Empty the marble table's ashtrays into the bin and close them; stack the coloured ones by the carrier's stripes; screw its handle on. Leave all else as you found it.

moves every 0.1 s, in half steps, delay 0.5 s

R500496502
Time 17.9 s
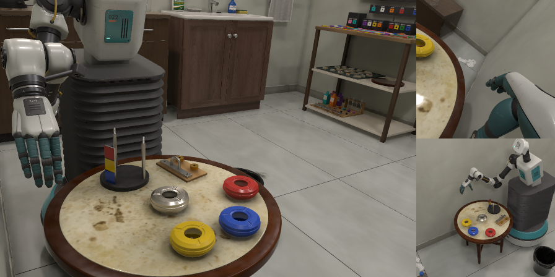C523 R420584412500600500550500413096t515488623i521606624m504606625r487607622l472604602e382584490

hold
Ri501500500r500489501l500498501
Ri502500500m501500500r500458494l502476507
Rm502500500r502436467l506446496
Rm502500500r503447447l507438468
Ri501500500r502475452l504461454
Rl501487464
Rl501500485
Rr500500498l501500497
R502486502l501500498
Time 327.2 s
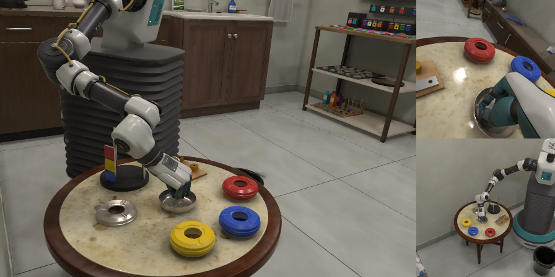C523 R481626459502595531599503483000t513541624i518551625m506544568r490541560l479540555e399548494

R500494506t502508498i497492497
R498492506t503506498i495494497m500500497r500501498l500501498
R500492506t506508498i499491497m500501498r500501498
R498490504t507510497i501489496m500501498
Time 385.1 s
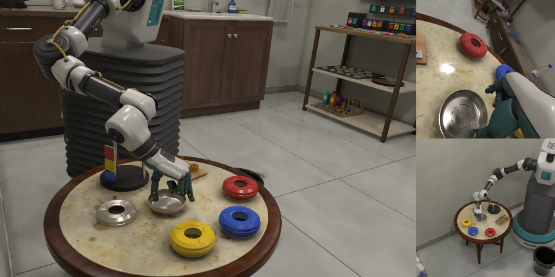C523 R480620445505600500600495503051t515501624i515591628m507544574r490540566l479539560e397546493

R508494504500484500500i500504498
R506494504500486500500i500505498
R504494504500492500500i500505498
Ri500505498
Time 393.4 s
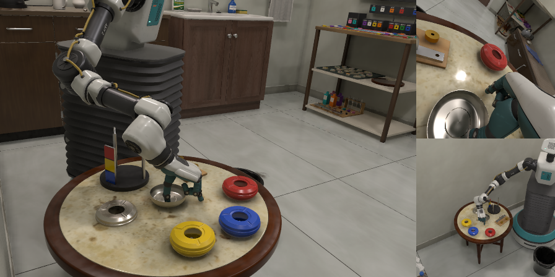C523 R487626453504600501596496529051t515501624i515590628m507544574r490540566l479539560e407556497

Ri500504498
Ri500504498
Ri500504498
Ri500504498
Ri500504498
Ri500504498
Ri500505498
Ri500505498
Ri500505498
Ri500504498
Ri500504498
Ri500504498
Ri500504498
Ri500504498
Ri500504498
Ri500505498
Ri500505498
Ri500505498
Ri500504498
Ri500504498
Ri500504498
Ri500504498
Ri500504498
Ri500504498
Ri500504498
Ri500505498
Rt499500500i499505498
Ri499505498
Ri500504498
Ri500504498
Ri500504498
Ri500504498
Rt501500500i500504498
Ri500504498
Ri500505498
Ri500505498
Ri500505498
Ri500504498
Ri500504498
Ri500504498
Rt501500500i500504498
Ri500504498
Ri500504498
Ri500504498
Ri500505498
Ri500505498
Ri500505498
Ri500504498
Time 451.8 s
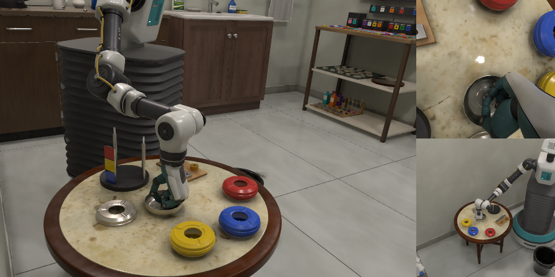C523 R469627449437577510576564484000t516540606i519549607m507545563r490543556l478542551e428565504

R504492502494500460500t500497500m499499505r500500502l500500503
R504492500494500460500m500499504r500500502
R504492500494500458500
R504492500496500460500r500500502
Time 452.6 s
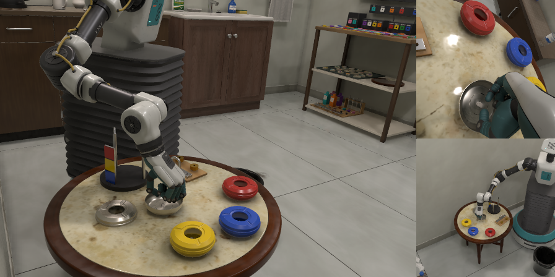C523 R472624448478598502596522481006t517532606i518562608m506543574r490541564l479539559e399553497

hold
hold
R496508502
R496522502
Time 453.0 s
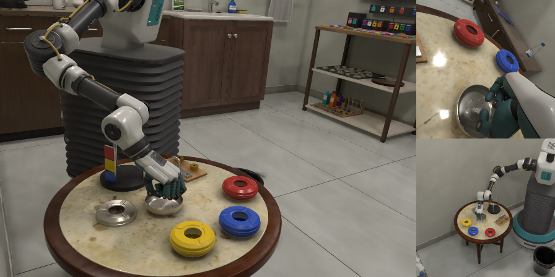C523 R474624448502600500598498481006t517532606i518562608m507543574r490541565l479539560e390544495

R496526504
R498520502
R500516502
R500512502
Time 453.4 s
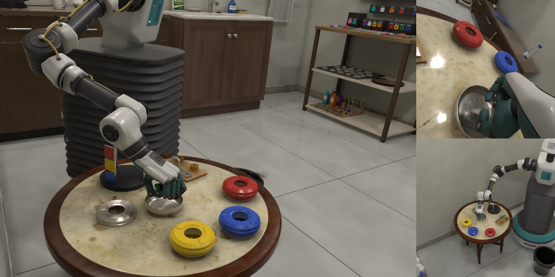C523 R474624448504600499598496481006t517532606i518562608m507543574r490541565l479539560e389543494

hold
R498502502
Rt500498501i500502501
hold
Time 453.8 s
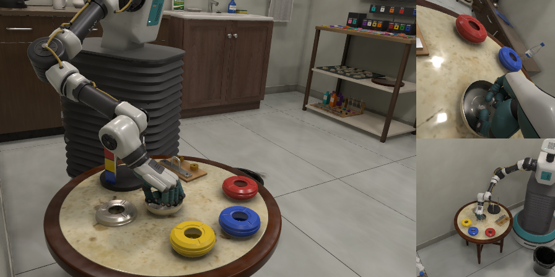C523 R474630448504600499598496481006t517532606i518562608m507543574r490541565l479539560e391548497

Rt500497501
Ri499503500
Rt500501501i500499500
Rt499500500
Rt500502499i501497499m500500497r500500497l500500497
Rt500502499i500496499l501500497
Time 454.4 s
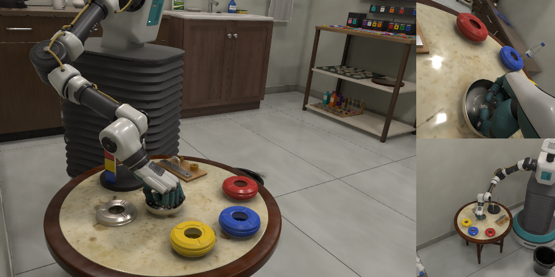C523 R474631448504600499598496481004t518533606i518561608m507543574r490541565l479539560e392551498

Ri500497499m500500497
Rt500502500m500500497r500500497l501501498
Ri500498500m500500497l500500498
Rt500502500m500500497r500500497l500500498
Rt501505499i501496499m500500497l500500498
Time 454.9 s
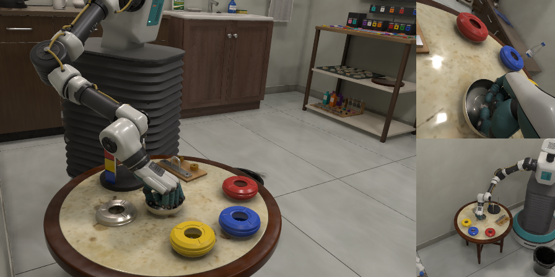C523 R474631448504600499598496481002t518535605i519559607m507543573r490541564l479539558e392551498

Rt501510496i501492496r500501498l500501498
Rt502513493i502489494m500500497
Rt501512494i502490495r499501498l500501498
Ri502490495m500501498r499501498
Rm500501498l500501498
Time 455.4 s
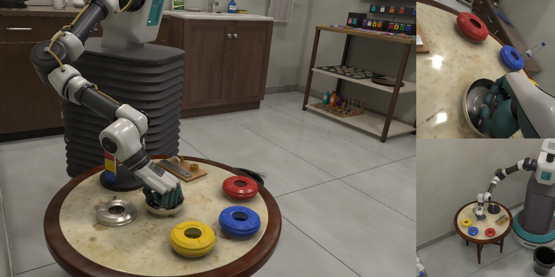C523 R474631448504600499598496481000t518537605i519556606m507543568r490541560l479539555e392551498

Rt501512493i502489494r500501498
Rt502513493
Ri503488494r500501499
hold
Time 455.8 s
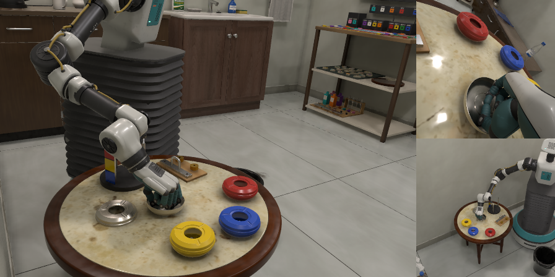C523 R474631448503600499598496481000t518541604i520553605m507544565r490541558l479541553e392551498

R498500502i503488493
R498500502t502514491i503488492
hold
hold
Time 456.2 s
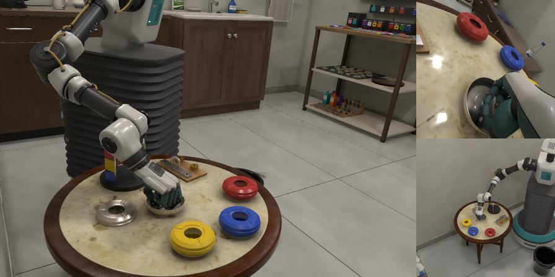C523 R474631448504600499598496481000t518541605i519553606m507545563r490542556l478541551e392551498

R500498502502500508500t502514492
R500496502502500514500
R500496502502500516500
R500496502502502518500
R500496502502502518500
R500496502502500518500i503487492
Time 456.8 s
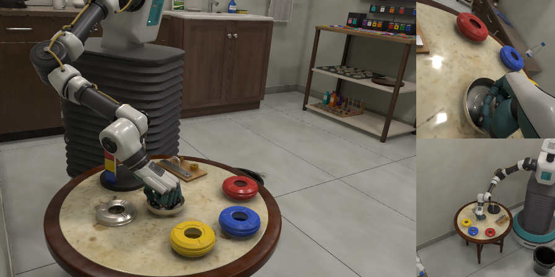C523 R474631448504600499598496481000t518541605i519552606m507544563r490543556l478542551e392551498

R498498502502500516500
R498498502502500518500t502514491
R498500502502500518500
R498500502502500518500t502515491
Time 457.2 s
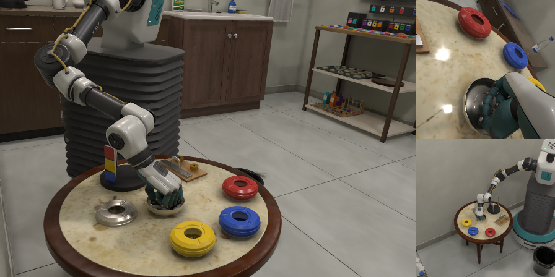C523 R474631448495600501598505481000t518541605i519553607m507544563r490543556l478542551e395553499

R496502504504500518500
R494502504504500520500
R494502504504500522500
R494504504502500520500i503487491
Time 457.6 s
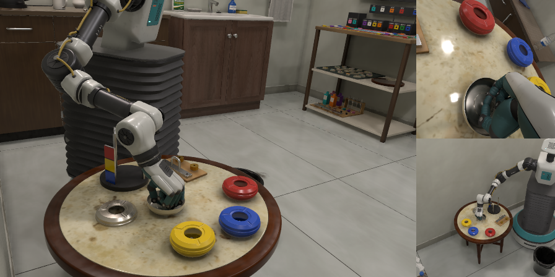C523 R473630448482598502596518481000t518540606i519552607m507544563r490543556l478542551e400556500

R494504504502500514500
hold
R492508504
hold
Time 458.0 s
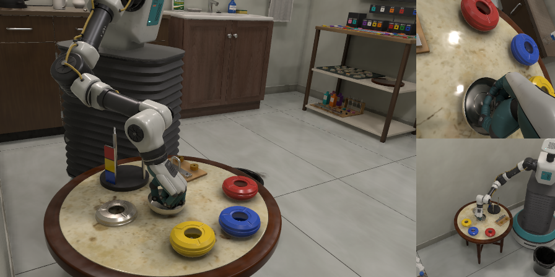C523 R473629448471596504594529482000t518540606i519552607m507544563r490543556l478542551e405559500

hold
R492510504
R494510504i503487491
R494512504t502516490
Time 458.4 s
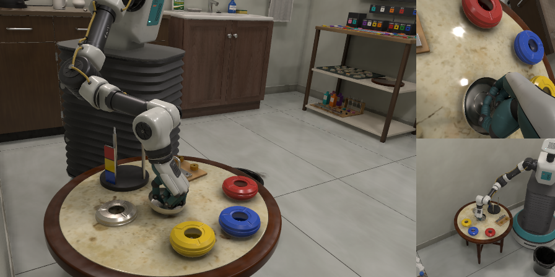C523 R473628448464593505591536482000t518541606i519552607m507544563r490543556l478542551e410561501

R494512504
hold
Ri503487490
R494508504
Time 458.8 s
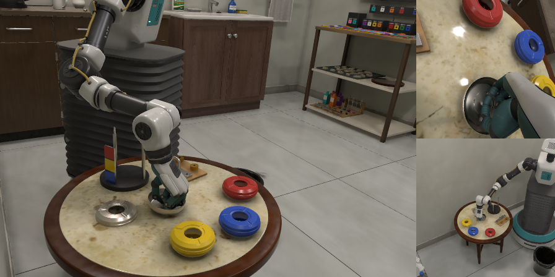C523 R473628448464593505591536482000t518540606i519552607m507544563r490543556l478542551e410561501

hold
hold
hold
hold
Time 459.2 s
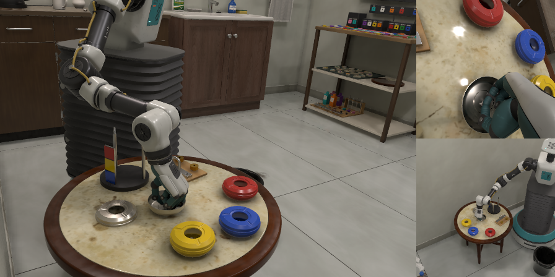C523 R473629448464593505591536482000t518540607i519551608m507544563r490543556l478542551e410561501

hold
hold
hold
hold
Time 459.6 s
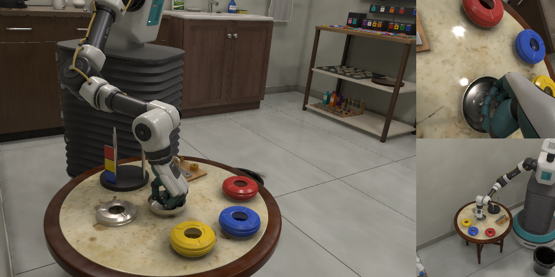C523 R473629448464593505591536482000t518540607i519551608m507544563r490543556l478542551e410561501

hold
hold
hold
hold
hold
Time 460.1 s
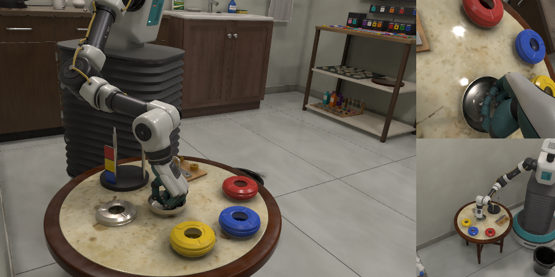C523 R473629448464593505591536482000t518540607i519551608m507544563r490543556l478542551e410561501

hold
hold
hold
hold
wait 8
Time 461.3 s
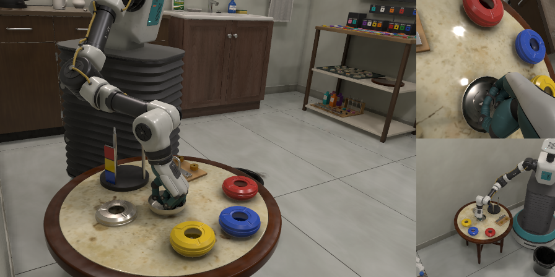C523 R473629448464593505591536482000t518540607i519551608m507544563r490543556l478542551e410561501

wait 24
R494494504
R494480504500500500500t501512492i502491493m500500501r500500501l500500501
R494472502498500486500t500501497i500502497m500499505r500499504l500499503
R498470500494500470500t500491500i499511500m499500506r500499506l501498507
R498474502494500460500t499488501i498512500m499498508r500498508
R498478504494500458500t500488502i499511502m500500503
R498482502494500462500t500495501i499505501m500500502r500498503l500499502
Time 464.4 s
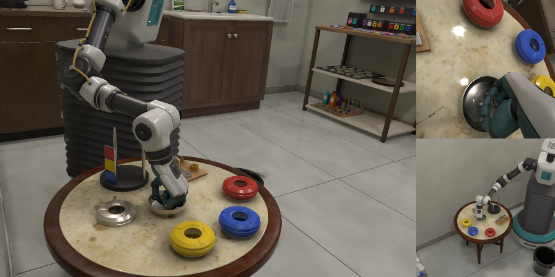C523 R473629448464593505591537482000t518540607i519552608m507544563r490543556l478542551e410561501

R500486502494500466500t500499500i500501500m500500502r500500502l500500502
R500490502498500478500m500500504r500500501
hold
hold
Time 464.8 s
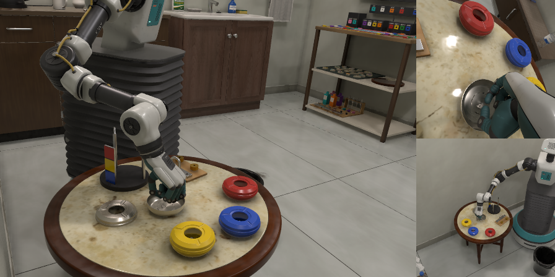C523 R473624448480598502596520481002t518534606i518560607m506544569r490541562l479540557e397551497

hold
hold
R498482502498494500500
R498470502498486500500
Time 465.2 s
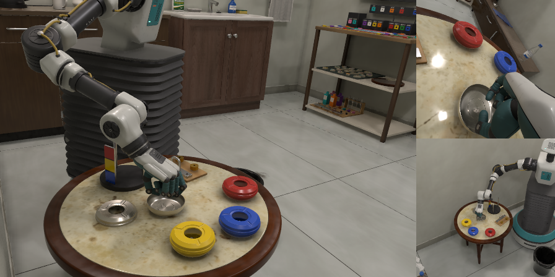C523 R474622448503600499598497481009t517529607i518565608m506543573r490540566l478539559e388540493

R496472502500472502500
R496484502500462502500
R496490504500456502500
R496492504500456500500
R496492504500456500500
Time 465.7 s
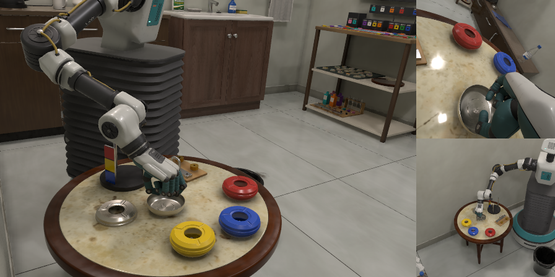C523 R474621448504600499598496482010t517529607i518565608m506543574r490540566l479539560e388539492

R498494504500454500500
R498494504500454502500
R496494502500456502500
R494492502500460502500
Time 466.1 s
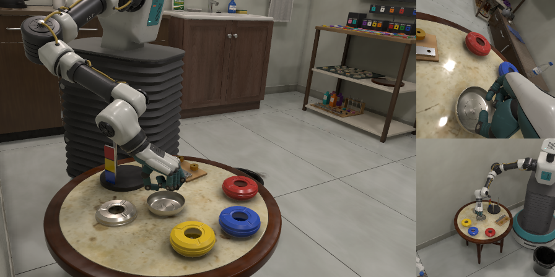C523 R473618448503600499600497503010t517529607i518565608m506543574r490540566l479539560e391535489

R496494502498466502500
R498494504500480500500
hold
hold
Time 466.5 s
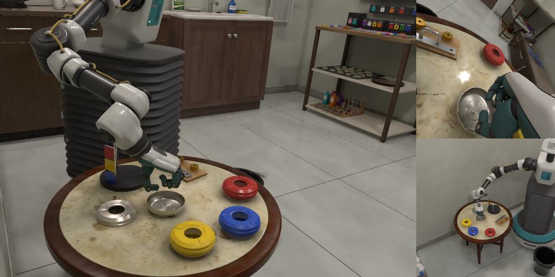C523 R473617448502600501593497538010t517529607i518565608m506543574r490540566l479539560e398541490

R498496502
hold
Rt500499501i500501502
Rt501493509i499509511m499501511r500500503l501499501
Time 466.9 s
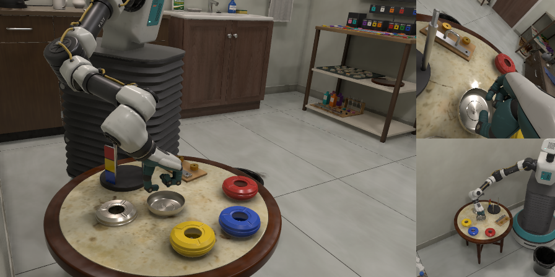C523 R472617448502600501581498559010t517529607i518565608m506543574r490540566l479539560e406546490

Rt501481517i500524518m498510532r499501525l502497513
Rt499468516i501533514m498538547r497526551l499509538
Rt498468509i504527506m498560539r497553552l493540547
Rt498476500m499553519r498561531l491567528
Rt498488498i503508499m500526503r500545507l494553508
Rm500510499r501518498l498530493
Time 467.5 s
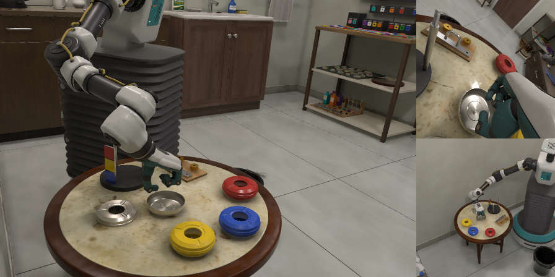C523 R472617448502600501581498559012t517528609i517567611m506543576r490540566l479539560e406546490

Rr500509498l500509495
hold
Rr500503500
Ri501501500m501501500r500488501l500501499
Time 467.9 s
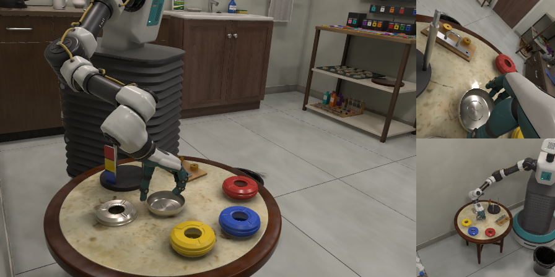C523 R472617448502600501581498559091t516493624i520602625m504596626r487585624l473573610e406546490

Ri502501500m502501500r500460494l502476505
Rr502438468l506446491
Rm502500500r503447450l507440464
Ri501501500r502473452l505463453
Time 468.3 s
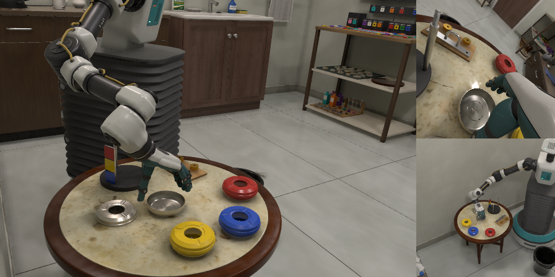C523 R472617448502600501581498559096t515488623i521605625m504605625r487606622l472601604e406546490

Rr501495473l502490466
Rl500501485
Rr500501497l500502496
Rl500501497
